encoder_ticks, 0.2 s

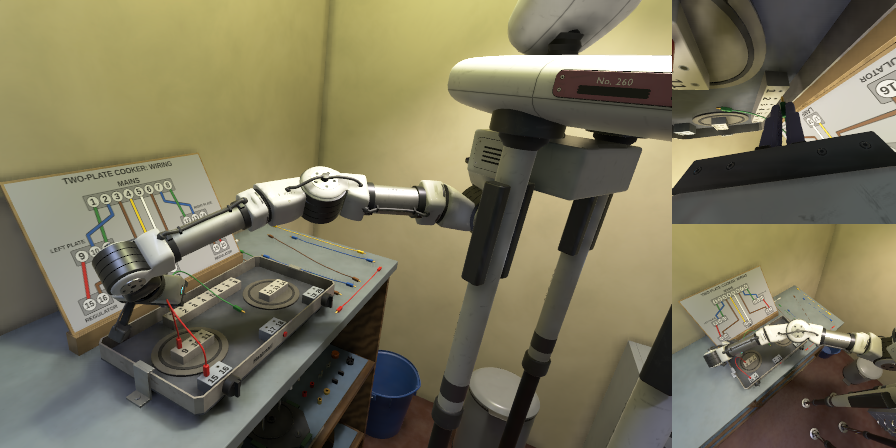R joints -61 96 -120 43 82 -104 130, 503 604 86, 61 -35 -71, 50 86 1, 7. Torso joints 672. Base. Camera -231 710 539, 77 -53 -35, -53 -84 9
1355,3143,679,2538,2986,870,3522,7,672,0,0,2048

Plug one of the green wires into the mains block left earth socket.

1354,3139,679,2536,2984,872,3523,0,672,0,0,2048
